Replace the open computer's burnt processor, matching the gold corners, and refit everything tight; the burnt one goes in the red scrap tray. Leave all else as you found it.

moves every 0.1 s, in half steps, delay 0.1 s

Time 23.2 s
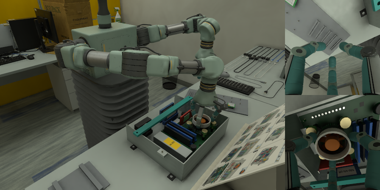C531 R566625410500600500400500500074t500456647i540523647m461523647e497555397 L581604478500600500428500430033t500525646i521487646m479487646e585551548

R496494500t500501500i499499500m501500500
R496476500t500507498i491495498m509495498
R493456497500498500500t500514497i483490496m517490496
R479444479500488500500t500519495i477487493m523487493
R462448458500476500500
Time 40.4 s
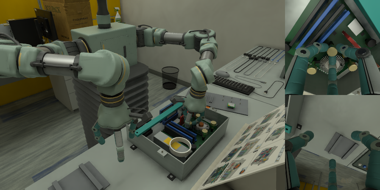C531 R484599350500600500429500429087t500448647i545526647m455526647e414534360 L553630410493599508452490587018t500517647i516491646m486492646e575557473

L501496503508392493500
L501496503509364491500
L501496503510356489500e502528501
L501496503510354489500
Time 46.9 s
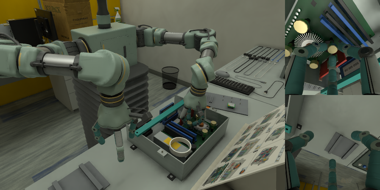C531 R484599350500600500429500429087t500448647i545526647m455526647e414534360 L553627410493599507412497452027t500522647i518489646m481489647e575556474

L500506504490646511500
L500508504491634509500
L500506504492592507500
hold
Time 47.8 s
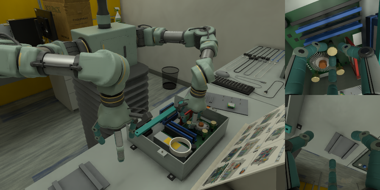C531 R484599350500600500429500429087t500448647i545526647m455526647e414534360 L553629410492599507416490553027t500522647i518489646m481489647e575554473

hold
Lt500495500i496502500m504503500
Lt500500499i501500500m504503500
Lt500496498i495503498m504503498
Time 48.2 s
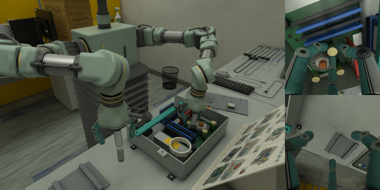C531 R484599350500600500429500429087t500448647i545526647m455526647e414534360 L553629410492599507416490553021t500518647i517490647m484491647e575554473

Lt500489495i487508493m512507493
Lt500487494i484509491m514508491
Li485509492
L498496504501490498500t500488495m513507493e499510497
L500496504504448495500
L501496503508402493500
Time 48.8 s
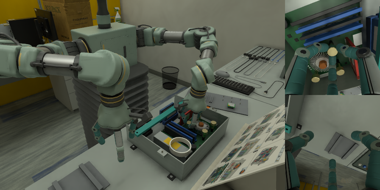C531 R484599350500600500429500429087t500448647i545526647m455526647e414534360 L553629410492599507415490552019t500517646i515491646m486491646e575554473

L501496503509370491500
L501498503510360489500
L501498503511356490500
L501498503511356490500t500488494i484508492m513509492
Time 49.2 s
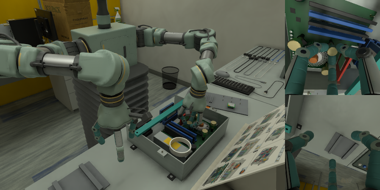C531 R484599350500600500429500429087t500448647i545526647m455526647e414534360 L553629410492599507401493489019t500517646i516491646m486491646e575556473

L501498503511354490500t500487494i483509491m515510491
Re507502499 L501498503511356490500t500486493i483510490m516511490e500526500
L500498504511356490500t500485493i481511489m518512489
L500498504511356490500i481512488m519512487
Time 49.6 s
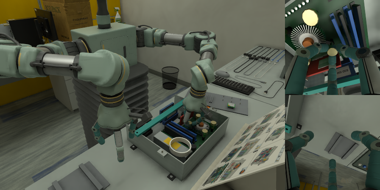C531 R484599350500600500429500429087t500448647i545526647m455526647e414534360 L553629410492599507443501418018t500517646i515491646m485491647e576560474

L500496504512354488500t500485493
L500496504511354490500
L500498504511354490500
L502498505513356491500t500488495i483511490m516511490e496534498
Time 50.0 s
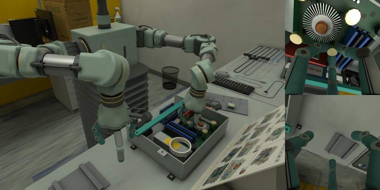C531 R484599350500600500429500429087t500448647i545526647m455526647e414534360 L553629410493600506526508404018t500516646i515491646m486491646e576564474

L500496504513356491500t500486493i481512488m518512488
L500498504513354491500i480512487m519513487
L499498506511354490500i480513487
L499498506511354490500
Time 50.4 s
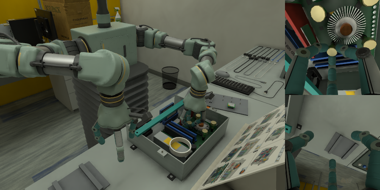C531 R484599350500600500429500429087t500448647i545526647m455526647e414534359 L553629410493600507590509458018t500516645i515490647m486491646e576569474

L499496506512356493500
L500496504512356493500
L498496504512356493500
L498496504511356490500
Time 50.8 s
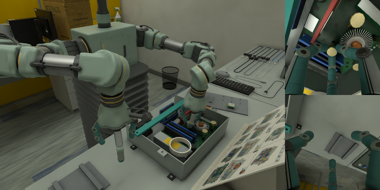C531 R484599350500600500429500429087t500448647i545526647m455526647e414534359 L553629410493600507591504542018t500516645i515490647m486490646e575574475

L498496504511356490500
L498496504511366492500
L498496504507408494500i478512486m517513489
L498496504504452497500
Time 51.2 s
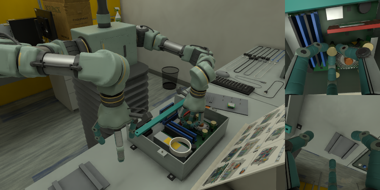C531 R484599350500600500429500429087t500448647i545526647m455526647e414534360 L553629410493600507528495596018t500516646i516491647m487491645e574579474

Lt500487494i480510488m514512491
Lt500490496i484508491m511510494
hold
Lt500493497i489506494m508507496
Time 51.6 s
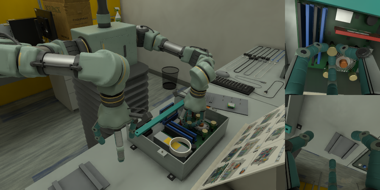C531 R484599350500600500429500429087t500448647i545526647m455526647e414534359 L553629410493600507507494600018t500517646i516491647m486491645e574580474

Lt500498499i497502499m503502499
Lt500501500i501500500m500499500
L500498504t500502500i502499500m499499500
Lt500502499i502499499m498499499
hold
Lt500501500
Li501500500
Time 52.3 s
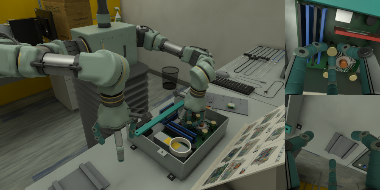C531 R484599350500600500429500429087t500448647i545526647m455526647e414534359 L553629410493599507508494599025t500520646i518489646m483489645e574580474

L499496502499512502500
L499492502496554505500
L499486502492598507500
L500486504489630508500m500500501
L500488504489640510500t500501500m499500501
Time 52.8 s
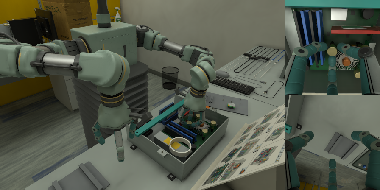C531 R484599350500600500429500429087t500448647i545526647m455526647e414534359 L553628410492599507533496594025t500520646i519490646m483489645e574578474

L500492504489644510500
L501494503489644510500
L499496502489644510500m499500500
L499498502489644510500
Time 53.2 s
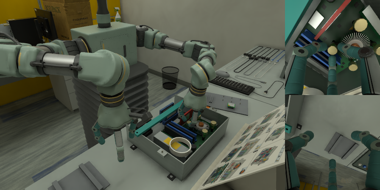C531 R484599350500600500429500429087t500448647i545526647m455526647e414534359 L553627410493599507593504537026t500521646i519490646m482489646e576571475

L501498503489646510500e500474496
L500498504489646510500
L500496504489646510500
L498494504489644510500
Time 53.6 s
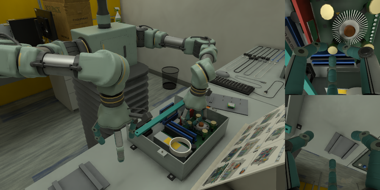C531 R484599350500600500429500429087t500448647i545526647m455526647e414535360 L553627410492599507592510463027t500521646i519490646m482489646e576566474

L499496502489644510500
L499498502489644510500
L501498503489646510500
L500498504489646510500
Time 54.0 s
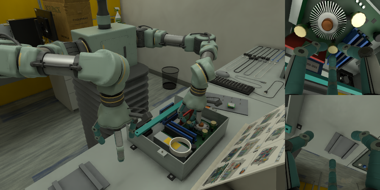C531 R484599350500600500429500429087t500448647i545526647m455526647e414534360 L553627410493599507521508403027t500521646i519490646m482489646e576561474

L500498504489646510500
L499498502489644510500
L499500502489644510500
L499502502489644510500e496492494
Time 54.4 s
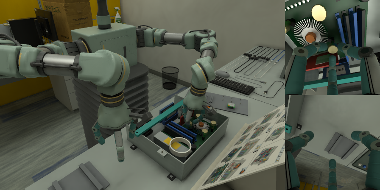C531 R484599350500600500429500429087t500448647i545526647m455526647e414535360 L553627410493599507438501421027t500521646i519490646m482489646e575557474

L500508504489646510500
L498510504490636511500
L498508504492594507500
hold
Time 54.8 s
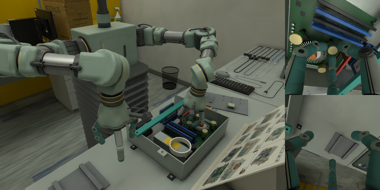C531 R484599350500600500429500429087t500448647i545526647m455526647e414534359 L553628410492599507400493495027t500521646i519490646m482489646e575555473

hold
L501498503500502500500
hold
hold
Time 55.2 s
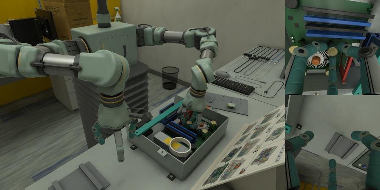C531 R484599350500600500429500429087t500448647i545526647m455526647e414534359 L553629410492599507402491515027t500521646i519490646m482489646e575554473

Lt500495500i496502500m503502500
hold
Li496502500m503502500
Lt500501500i500499500m504502500
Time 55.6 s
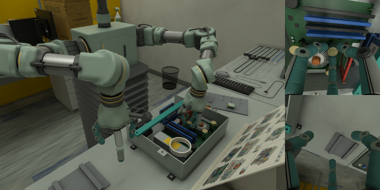C531 R484599350500600500429500429087t500448647i545526647m455526647e414534359 L553629410492599507402491515022t500519647i517491647m484491646e575554473

L500498504t500498499i498501499m501501500
Lt500491496i490506495m509505496
Lt500486494i484509492m513508492
Li485509492
L500496504501490498500
L500496504504448495500
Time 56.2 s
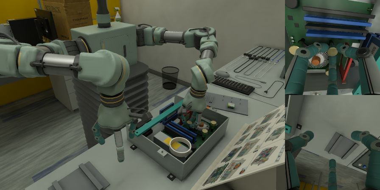C531 R484599350500600500429500429087t500448647i545526647m455526647e414534359 L553629410492599507401491515019t500517646i515491646m485492646e575555473

L501496503508402493500
L501496503509370491500i485509491m512508492
L501496503510358489500i486508492m512508493e502526501
L501496503511356490500
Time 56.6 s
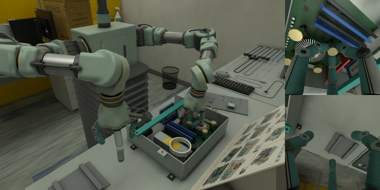C531 R484599350500600500429500429087t500448647i545526647m455526647e414534359 L553629410492599507405495470019t500518647i515492646m486491646e575556473

L501496503511354490500t500487494i484509491m514509492
L501496503511354490500t500488495i486508493m512508493
L500496504511354490500i485509492m513509492
L500498504511354490500t500487494i483510490m516510490
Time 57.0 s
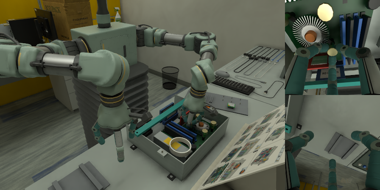C531 R484599350500600500429500429087t500448647i545526647m455526647e414534360 L553629410492599507471504404019t500517646i515491646m485491646e576560474

L500498504511354490500t500485493i481511489m517512489
L500498504511354490500i480512488m518512488
L500496504511356490500t500485493
L500496504513356491500m518513488e495532496
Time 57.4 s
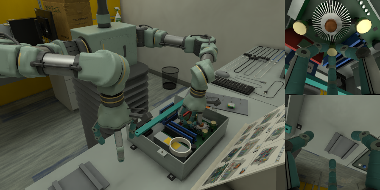C531 R484599350500600500429500429087t500448647i545526647m455526647e414534360 L553629410492600506555509417018t500516646i515491647m485491646e576564474

L500498504513354491500
L500498504513354491500
L500498504513354491500
L500496504513354491500
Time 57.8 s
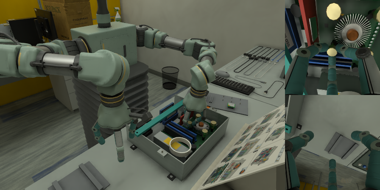C531 R484599350500600500429500429087t500448647i545526647m455526647e414534359 L553629410493600507599508489018t500516646i515491647m486491646e576569475

L500496504511354490500t500486493i479512486
L500496504511356490500
L498496504511356490500
L498496504511354492500e489540495
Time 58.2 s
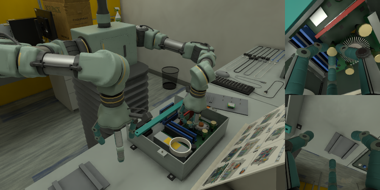C531 R484599350500600500429500429087t500448647i545526647m455526647e414534359 L553629410493600507573500568018t500516646i516491647m486491645e575574475

L498496504511366492500
L500496504507408494500
L500496504504454497500
Lt500490496i484509491m510509494
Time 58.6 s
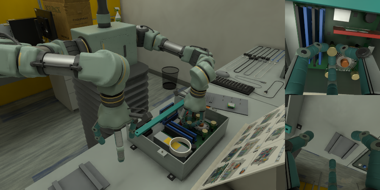C531 R484599350500600500429500429087t500448647i545526647m455526647e414534359 L553629410493599507511494599018t500517646i516491647m486491645e574579474

Lt500488495i482510489m512510493
Lt500489495i483509490m511510493
Lt500491496i487507493m509507495
Lt500498499i496502498m503502499
Lt500501500i501500500m499500500
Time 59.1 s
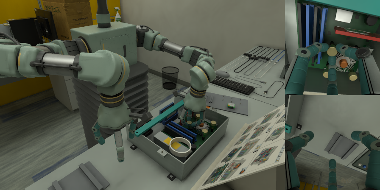C531 R484599350500600500429500429087t500448647i545526647m455526647e414534359 L553629410493600507508494599020t500518647i516491647m486490646e574580474

Lt500502500i502499500m498499500
Lt500503500i502499500m498499500
hold
L499498502m499500500
hold
L499496502499510502500m500501500
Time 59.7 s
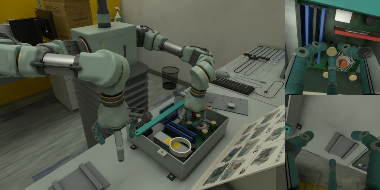C531 R484599350500600500429500429087t500448647i545526647m455526647e414534359 L553629410493599507508494599025t500521647i519489647m483489646e574580474

L499492502496552505500m499500501
L498488504492598507500
L501486503489630508500t500501500
L500488504489640510500i500500499m499500500
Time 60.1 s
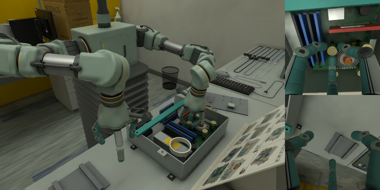C531 R484599350500600500429500429087t500448647i545526647m455526647e414534359 L553628410492599507542497590026t500521647i519489647m482489647e574577474

L501492503489644510500
L499496502489644510500
L499496502489644510500
L500496504489644510500
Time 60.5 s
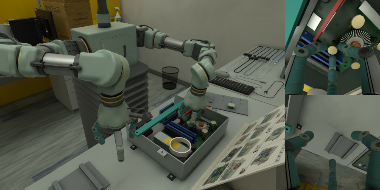C531 R484599350500600500429500429087t500448647i545526647m455526647e414534359 L553627410492599507596505527027t500522647i518489646m482489646e576570474

L500496504489646510500e500476496
L500498504489646510500
L498498504489646510500
L499496502489644510500
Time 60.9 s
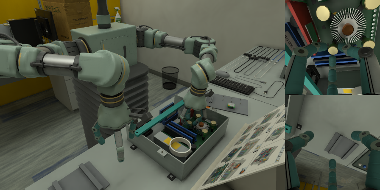C531 R484599350500600500429500429087t500448647i545526647m455526647e414534360 L553627410493599507582510444027t500522647i519489646m482489646e576566474

L499496502489644510500
L501498503489644510500
L501498503489646510500
L500498504489646510500
